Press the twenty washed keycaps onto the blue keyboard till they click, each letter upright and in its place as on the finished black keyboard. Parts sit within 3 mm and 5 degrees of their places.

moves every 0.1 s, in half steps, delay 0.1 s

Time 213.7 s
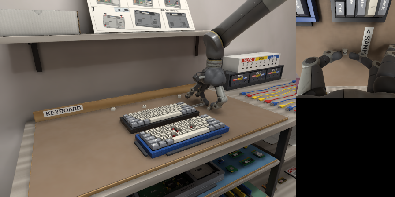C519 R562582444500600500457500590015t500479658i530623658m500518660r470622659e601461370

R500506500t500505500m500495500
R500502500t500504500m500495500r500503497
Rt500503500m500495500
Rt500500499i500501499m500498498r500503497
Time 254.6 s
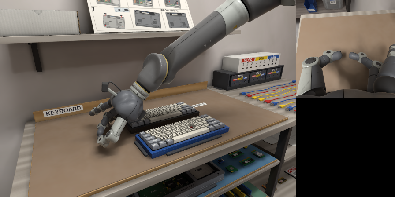C519 R458578374433571480470499595018t500478658i530624657m500519660r470628653e585472380

R501500451r500496504
R499500468r500495505
R499500482
R503494493r500494506
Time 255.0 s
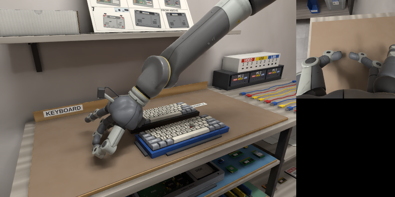C519 R458578363433571479470499595018t500478658i530624657m500519660r470628654e582468377

R506486501r500493506
R505480505
R500480502r500499500
R498488500r500503497
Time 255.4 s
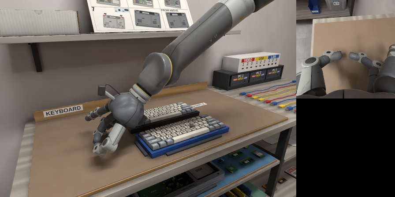C519 R459574363433571479470500595018t500478658i530624657m500519660r470621660e584466376

Rr500504497
hold
hold
R499498508506494497500
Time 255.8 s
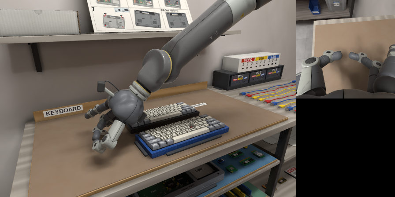C519 R458573363433571479469500595018t500478658i530624657m500519660r470625656e584466376

R497496519513488494500
R496498529526476486500e463472482
R494500537537462480500e443464472
R492502542543454475500e428466469
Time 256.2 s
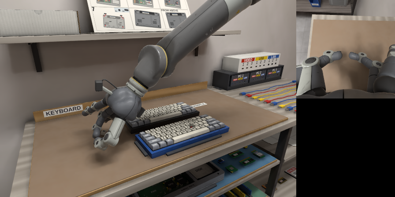C519 R458573368441579481455489589018t500478658i530624657m500519660r470625657e577461372

R491504544542448471500e423476472
R491504546540444470500e419490476
R491506544537442468500e420502482
R491506544533442466500
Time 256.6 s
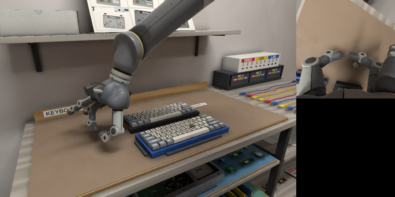C519 R457575378466593488421479557018t500478658i530624657m500519660r470625657e560459368

R491508544527442465500
R492510538519448469500
R493508533514458474500
R498508525509472480500
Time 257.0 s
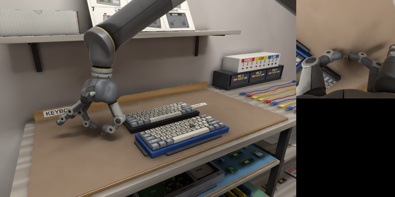C519 R456576387490599496402491520018t500478658i530624657m500519660r470625657e548463366

R499508516506484489500
R499506508503492495500
hold
hold
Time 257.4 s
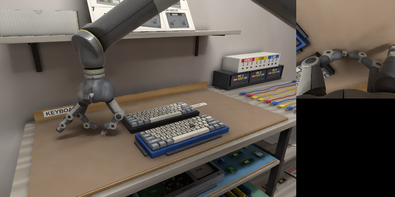C519 R455578391500600500400500505018t500478658i530624657m500519660r470625657e541466366

hold
R501494504502504500500
R501492508504508499500
R502496510504516499500
